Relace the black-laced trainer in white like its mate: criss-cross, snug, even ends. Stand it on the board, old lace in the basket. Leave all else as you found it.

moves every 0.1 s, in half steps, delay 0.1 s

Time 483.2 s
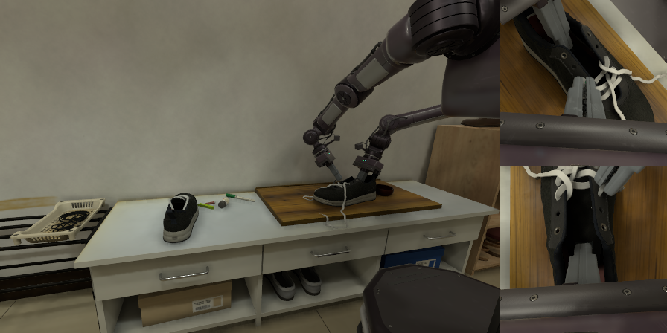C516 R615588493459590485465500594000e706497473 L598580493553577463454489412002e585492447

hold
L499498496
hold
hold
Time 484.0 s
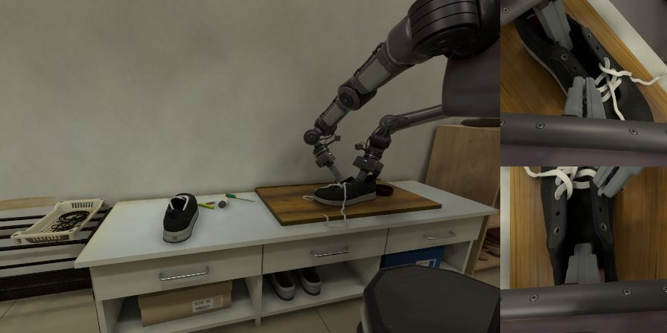C516 R615588493459590485465500594000e706497473 L598580494555575465451495413002e581491447

L499494498507504494500
hold
hold
hold
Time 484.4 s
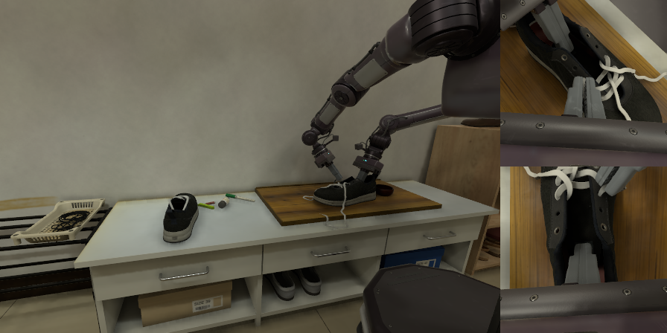C516 R615588493459590485465500594000e706497473 L598579494558575467449501414002e579489447

hold
hold
hold
L500498494
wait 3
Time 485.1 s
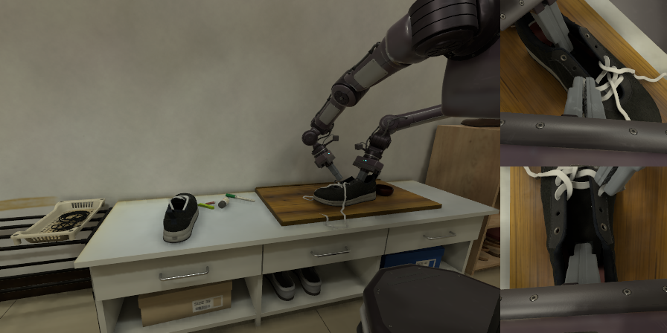C516 R615588493459590485465500594000e706497473 L598580494558575467449501414002e579489447

L499498498511504488500
L498498499523510479500
L495498497526512476500
L497496497524512474500
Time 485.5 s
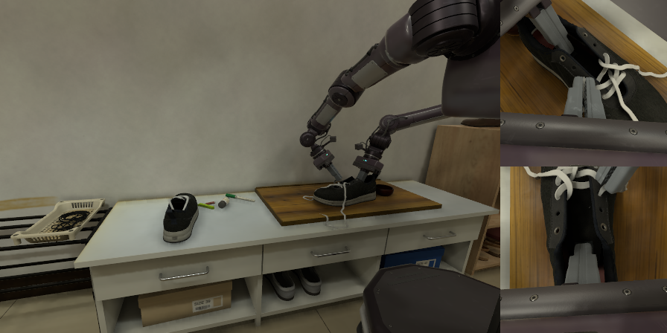C516 R615588493459590485465500594000e706497473 L597580494565571473445518418002e574490446

L497496497524512474500
L497496497526510476500
L498496499526510476500
L498498499524512476500
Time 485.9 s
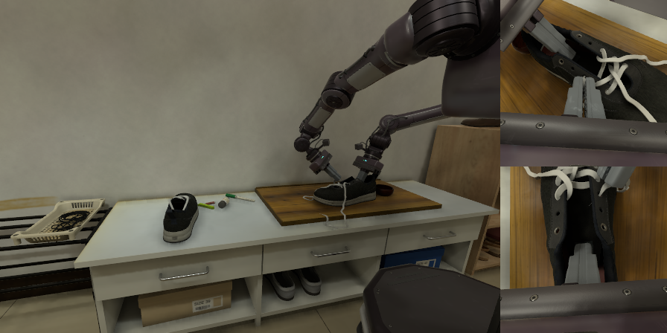C516 R615588493459590485465500594000e706497473 L596579495576562479445544429002e568492443

L499498498524512476500
L499498496522510477500
L499498496514506485500
hold
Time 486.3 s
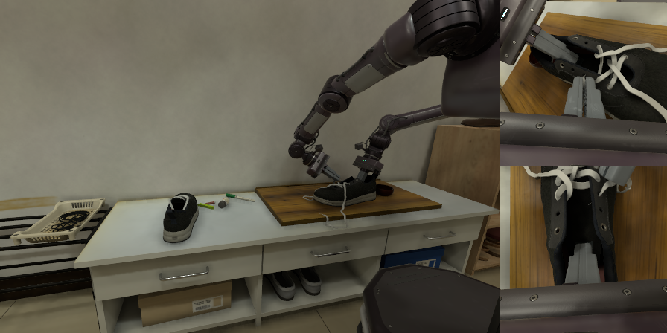C516 R615588493459590485465500594000e706497473 L596580495583552482448562441002e566495441

hold
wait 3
L501496498
L502496499
hold
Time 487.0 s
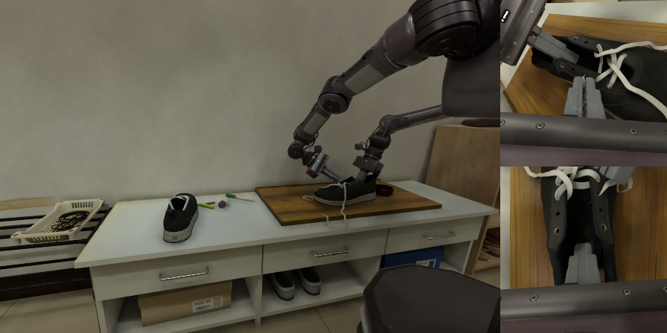C516 R615588493459590485465500594000e706497473 L596580495583552482448562442002e566495441

L503498495
hold
hold
R500482500498500507500
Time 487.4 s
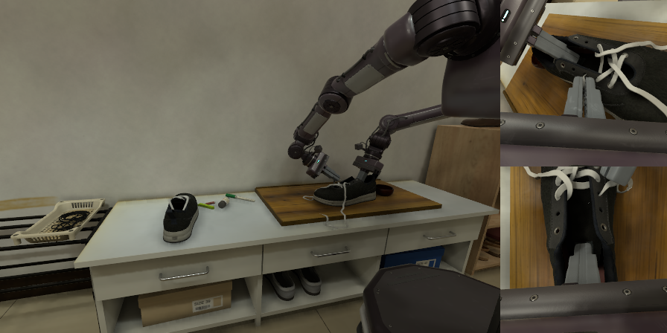C516 R615588493459590485465500594000e706497473 L596580495583552482448562441002e566495441

R499466498494500516500
R499462498495500518500
R499466498494500514500
R498470499495500512500
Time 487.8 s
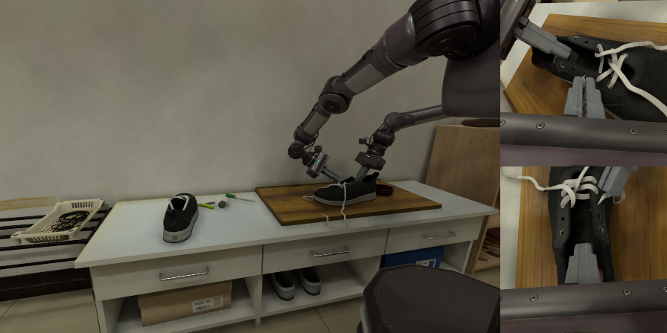C516 R614581493449584481465500594000e712497472 L596580495583552482448562441002e566495441

R498476499496500509500
R497486497498500507500
R499494498
hold
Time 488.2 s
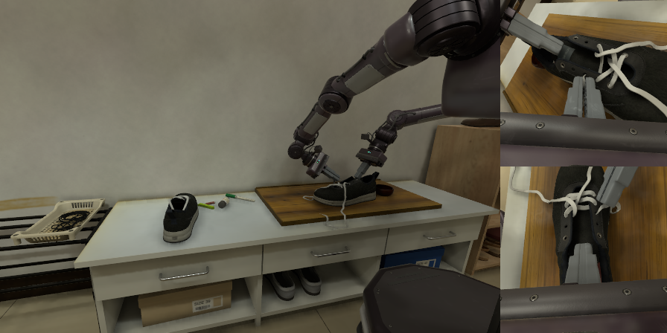C516 R614577493444581480465500594000e714497472 L596580495583552482448562441002e566495441

hold
R499494498
R498490499499500502500
R498486499497500505500
R497488497497500505500
